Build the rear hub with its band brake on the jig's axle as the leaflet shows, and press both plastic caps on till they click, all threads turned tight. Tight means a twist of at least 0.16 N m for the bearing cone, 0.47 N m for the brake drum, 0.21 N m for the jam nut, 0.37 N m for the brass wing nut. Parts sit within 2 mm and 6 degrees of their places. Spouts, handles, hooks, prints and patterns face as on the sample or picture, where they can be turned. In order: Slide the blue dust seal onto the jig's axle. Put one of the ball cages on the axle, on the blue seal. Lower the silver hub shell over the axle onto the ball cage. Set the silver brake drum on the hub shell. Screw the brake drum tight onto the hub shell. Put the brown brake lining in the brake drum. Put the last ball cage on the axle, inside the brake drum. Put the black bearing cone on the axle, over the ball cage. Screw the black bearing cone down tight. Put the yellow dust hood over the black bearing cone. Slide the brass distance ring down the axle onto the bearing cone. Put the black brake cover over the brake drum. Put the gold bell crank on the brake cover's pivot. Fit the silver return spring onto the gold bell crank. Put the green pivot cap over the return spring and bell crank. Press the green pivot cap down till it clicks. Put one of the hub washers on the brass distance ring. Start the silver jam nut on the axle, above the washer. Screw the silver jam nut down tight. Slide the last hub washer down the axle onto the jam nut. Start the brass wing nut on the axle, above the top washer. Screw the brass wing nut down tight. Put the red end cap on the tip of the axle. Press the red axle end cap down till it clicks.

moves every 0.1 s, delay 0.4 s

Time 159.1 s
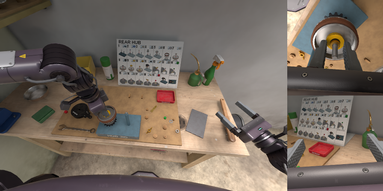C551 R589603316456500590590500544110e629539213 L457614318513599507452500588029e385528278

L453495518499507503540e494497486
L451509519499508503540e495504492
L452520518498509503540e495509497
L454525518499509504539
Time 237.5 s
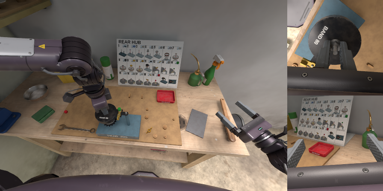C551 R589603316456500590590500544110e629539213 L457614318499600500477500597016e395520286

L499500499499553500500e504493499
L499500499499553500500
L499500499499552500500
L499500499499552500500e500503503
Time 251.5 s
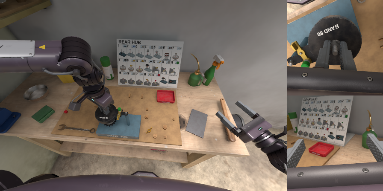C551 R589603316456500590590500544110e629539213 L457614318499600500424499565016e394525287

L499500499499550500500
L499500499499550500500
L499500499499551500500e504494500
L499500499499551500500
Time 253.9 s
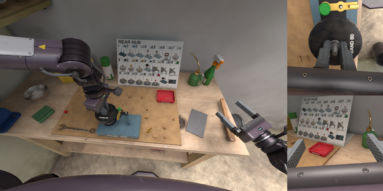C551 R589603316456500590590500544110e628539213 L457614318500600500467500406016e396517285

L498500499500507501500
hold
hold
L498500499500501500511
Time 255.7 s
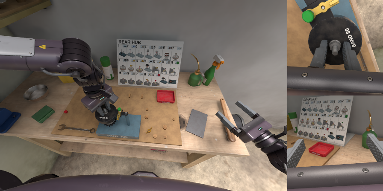C551 R589603316456500590590500544110e629539213 L457613318499600500441500419027e396517285

L483499534498489496500
L480511540497485495500
L481518541497482494500
L482522539497480493500
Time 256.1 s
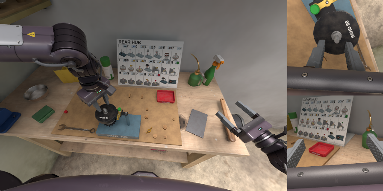C551 R589603316456500590590500544110e628539214 L455605323501600499444500417035e395515283

L483522538498479492500
L483523538499479492500e498525512
L483523538500480492500e498529512
L483524539501480492500e500530512
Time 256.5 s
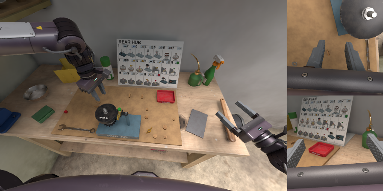C551 R589603316456500590590500544110e629539213 L447612340510599495467499406035e395522287

L483524540501479492500
L483523540501479492500
L483523540502480493500
L484524539503480493500
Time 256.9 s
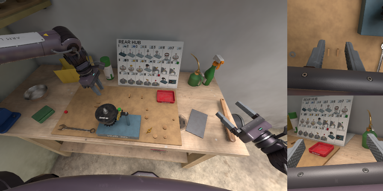C551 R589603316456500590590500544110e629539213 L440622358523597499497499400035e395533292

L485524538503480493500
L485525534503484494500
L488524528503490496500
L493519518502495498500
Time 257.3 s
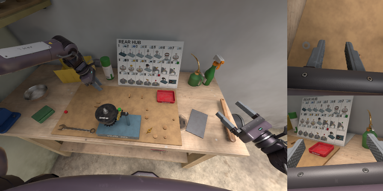C551 R589603316456500590590500544110e629539213 L433633375533594509528499404035e398543297

L498512508
L500505502501499500500
hold
hold
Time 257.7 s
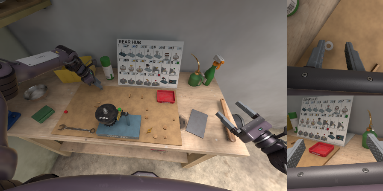C551 R589603316456500590590500544110e629539213 L428643388537591517544499410035e405553302

hold
hold
hold
hold
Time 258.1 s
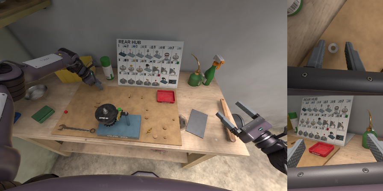C551 R589603316456500590590500544110e629539213 L427645389537591518545500411035e405554303

L501500499
hold
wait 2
L498504499
L498508499
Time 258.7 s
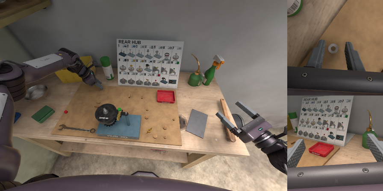C551 R589603316456500590590500544110e629539213 L428645389537591518545500411035e406554303

L498512500
L499512500
L499510499
L499506499
L499503498
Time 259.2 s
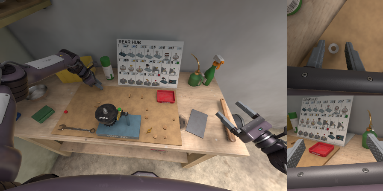C551 R589603316456500590590500544110e629539213 L427648389537591518545500411035e407556303

hold
hold
L500499498500500500481
hold
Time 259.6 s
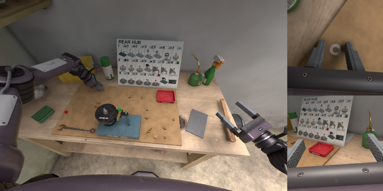C551 R589603316456500590590500544110e629539213 L427652389537591518545500411035e408558304

hold
hold
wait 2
L500500499
hold
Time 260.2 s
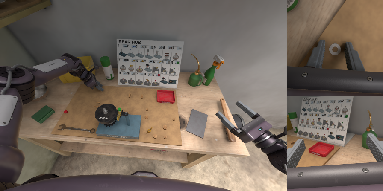C551 R589603316456500590590500544110e629539213 L427652389537591518545500411022e408558304

hold
hold
hold
hold
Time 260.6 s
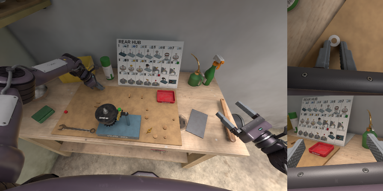C551 R589603316456500590590500544110e629539213 L427652389537591518545500411016e409558304

L499499498
hold
hold
L500499498
hold
L500499498500500500519
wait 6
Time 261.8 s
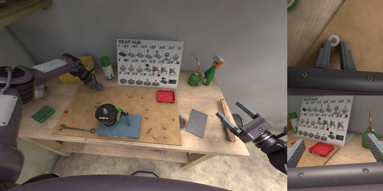C551 R589603316456500590590500544110e629539213 L427652389537591518545500410016e408558304

hold
L500493499
L500487499499499502500
L502485501495496509500
L505486503491493516500
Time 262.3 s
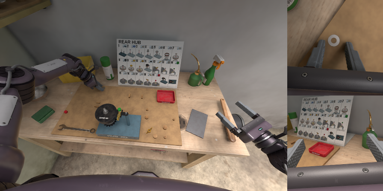C551 R589603316456500590590500544110e629539213 L427652389537591518545500410035e408558304

L507490505492493516500
L507495504494495511500
L504498501497498505500
hold
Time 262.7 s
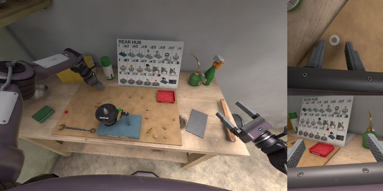C551 R589602316456500590590500544110e629539213 L428647390524596513550499413035e416554308

hold
L498500497500500500500
hold
hold
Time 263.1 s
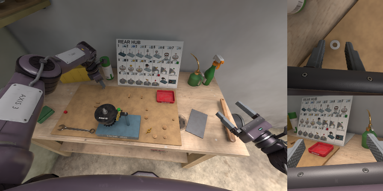C551 R589603316456500590590500544110e628539213 L429646392514599509553500415035e425555311

hold
hold
hold
L498499496
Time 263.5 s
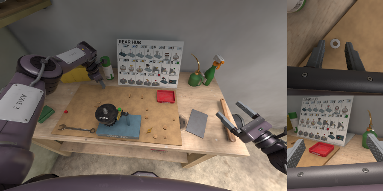C551 R589603316456500590590500544110e629539213 L430646392514599508553500415035e426555311

hold
hold
hold
L500504498
L500509498
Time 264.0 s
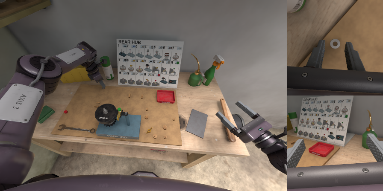C551 R589603316456500590590500544110e629539213 L429646391513599509553500415035e425555311

L500513498
L500512499
L500510498
L500505498
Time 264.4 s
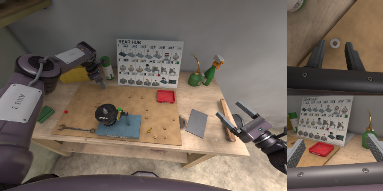C551 R589603316456500590590500544110e629539213 L429647391513599508553500415035e426556311

L499503497
hold
hold
L499499498500500500481
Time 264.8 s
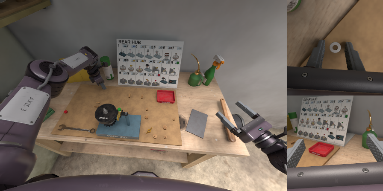C551 R589603316456500590590500544110e629539213 L430652392513599508553500415035e429560311

hold
hold
hold
hold
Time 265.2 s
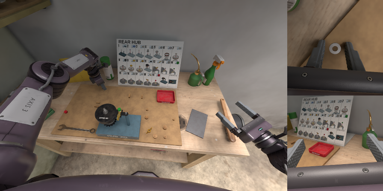C551 R589603316456500590590500544110e629539213 L430653392513599508553500415035e429560311

hold
hold
L499499497500500500494
hold
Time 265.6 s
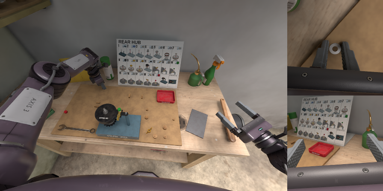C551 R589603316456500590590500544110e629539213 L430653392513599508553500415021e429560311

hold
L499492497
L499484496
L495471493
L493460491
L494450492
L497447494
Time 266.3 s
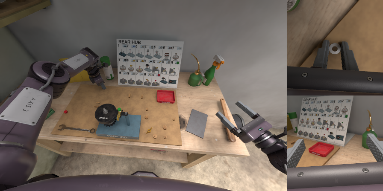C551 R589603316456500590590500544110e629539213 L429651391513599508553500415021e427557311

L500445495
L502446494
L502446492
L503447489
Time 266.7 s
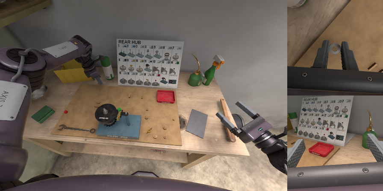C551 R589602316456500590590500544110e629539213 L427632389513599509553500415021e419543308

L505449483
L508454475
L512469464
L516485454e466486472
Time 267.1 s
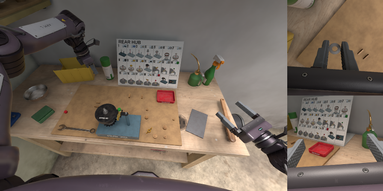C551 R589603316456500590590500544110e629539213 L428609387513599509553500415021e417530304

L518497450e466493472
L520503448e470499474
L520506449e476498476
L520507449e480499478
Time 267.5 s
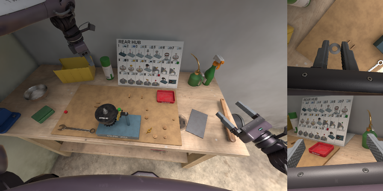C551 R589603316456500590590500544110e628539213 L433592375513599509553501415021e405520294

L520508448
L520508448
L519509449
L518511450
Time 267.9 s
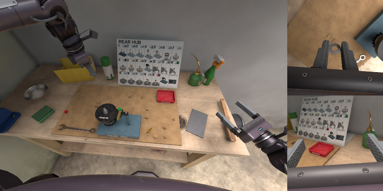C551 R589602316456500590590500544110e629539213 L442593353513599509553501415021e393520282

L517513455e493505492
L515514462
L509514474
L504512486
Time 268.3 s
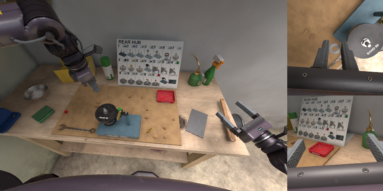C551 R589603316456500590590500544110e629539213 L450597331513599509553501415021e385524275

L501507495
hold
hold
L499499498
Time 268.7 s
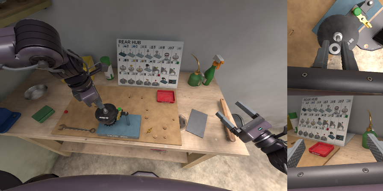C551 R589603316456500590590500544110e629539214 L456603317513599508553500415021e383526274

L500499498
L502500501
L504502503
L505503503
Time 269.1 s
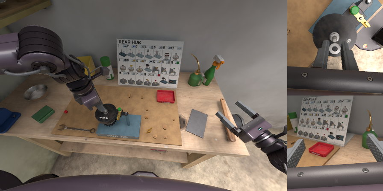C551 R589603316456500590590500544110e629539213 L456604317513599508553500415021e383526274

L504503503
L502504501
L500505499
L499505499
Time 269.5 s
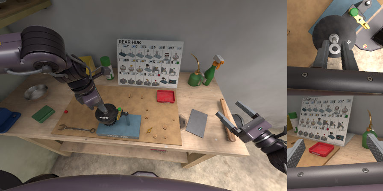C551 R589603316456500590590500544110e629539213 L458605318513599508553500415021e385525276

L498505499
L499507499
L499511498
L499510498
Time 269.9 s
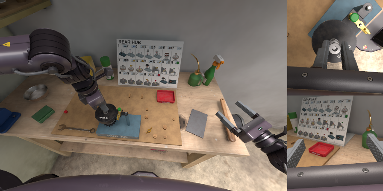C551 R589603316456500590590500544110e629539213 L459607318513599508553500415021e385526277

L499507498
hold
L499501498
hold
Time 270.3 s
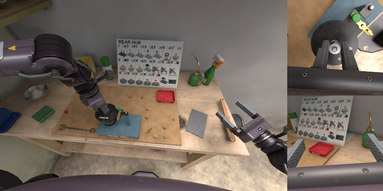C551 R589603316456500590590500544110e629539213 L458610319513599508553500415021e385527278

hold
L499500498500500500511
hold
hold
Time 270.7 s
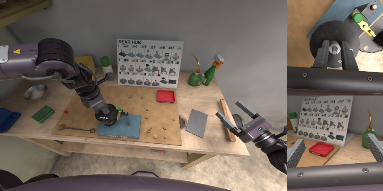C551 R589603316456500590590500544110e629539213 L458612319513599509553500415021e385528278

hold
hold
hold
L499499500
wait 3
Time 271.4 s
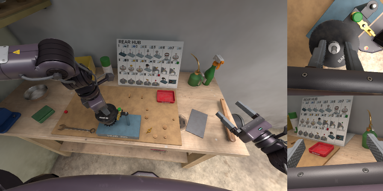C551 R589603316456500590590500544110e629539213 L458612318513599508553500415032e385528278

hold
hold
L500500500
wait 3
L499493499
L500486499
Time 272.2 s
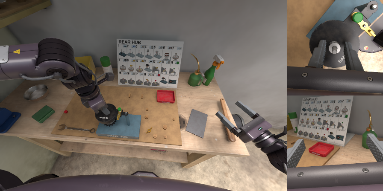C551 R589603316456500590590500544110e629539213 L459612319513599508553500415032e386528279

L507479498500499500500e507486501
L516476496
L532482494499498502500
L545491492498496503500
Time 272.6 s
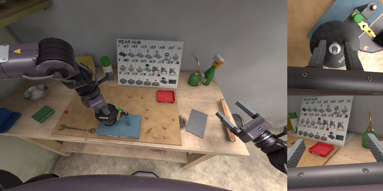C551 R589603316456500590590500544110e629539213 L459610319513599508553500415032e386527278

L550500491498495503500
L550508491498494502500e550488532
L546519491498494502500e551495530
L540528492498494502500
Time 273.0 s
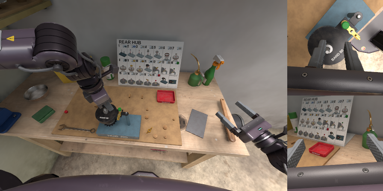C551 R589603316456500590590500544110e629540214 L469602317511599508555500417032e397518286

L532536493498494502500
L527542495498495502500
L523545495498495502500
L520546495498494502500
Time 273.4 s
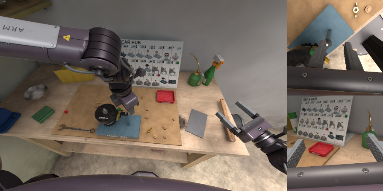C551 R589603316456500590590500544110e628539213 L490608314506600505563500422032e418515299

L517544496498495502500
L514540497499497501500e529522509
L508529498500498500500e519516505
L502517498
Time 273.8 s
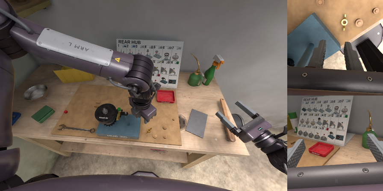C551 R589603316456500590590500544110e628539213 L502626311502600502569500428032e436526309

L499508499
hold
L499499499
hold
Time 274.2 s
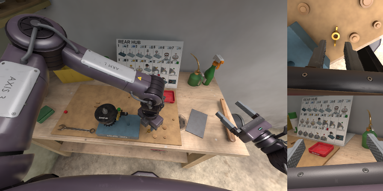C551 R588603316456500590590500544110e628539213 L508642310500600500572500431032e444534311

L499500499
L499506499500501500500
L498512499
L498516499500501500500
L499517499
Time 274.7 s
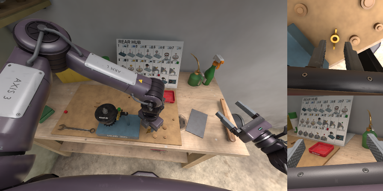C551 R588602316456500590590500544110e628539213 L508643310500600500572500431032e445534312

L499514499
L499509499
L499504499
hold
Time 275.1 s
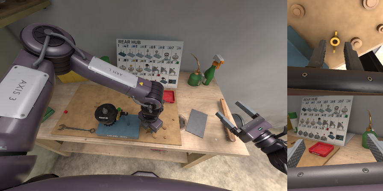C551 R588602316456500590590500544110e628539213 L508649310500600500571500430032e446539312

L499500499
L499500499500501500480
hold
hold
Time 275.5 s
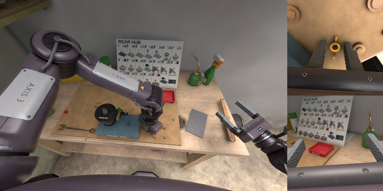C551 R588602316456500590590500544110e628539213 L508653310500600500571500430032e447540313

hold
hold
hold
L499499499500500500492
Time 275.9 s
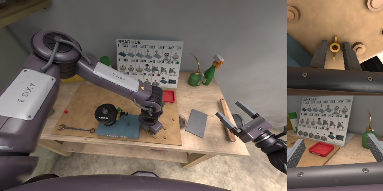C551 R588602316456500590590500544110e628539213 L508653310500600500571500429019e447540313

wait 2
L499493499
L499485499500498499500
L498475499500490500500
L496466500500481500500
L494465500500473500500
L493469500500468500500
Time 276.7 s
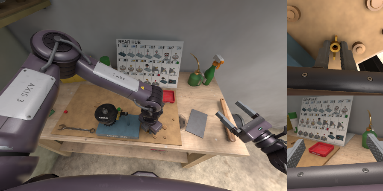C551 R588602316456500590590500544110e628539213 L508651310500600500571500430018e446539312

L493472500500466500500e488490497
L492472501500465500500
L490473501500465500500
L489474501500465500500e489483493
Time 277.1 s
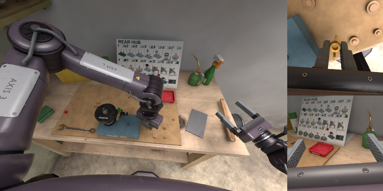C551 R588602316456500590590500544110e628539213 L506637311500600500590500456018e439534311

L487474501500465500500e490477490
L486474501500465501500e489477489
L484476502500465500500e486482489
L481478503500465500500e484481487
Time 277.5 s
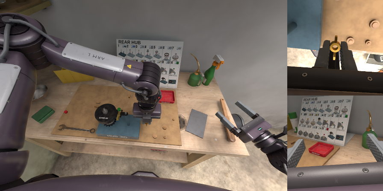C551 R588603316456500590590500544110e628539213 L503626311500600500600500508018e433528309

L478482503500466500500e481487488
L476484504500466500500e481489488
L475486504500465500500e480488486
L474488504500465500500e479494488
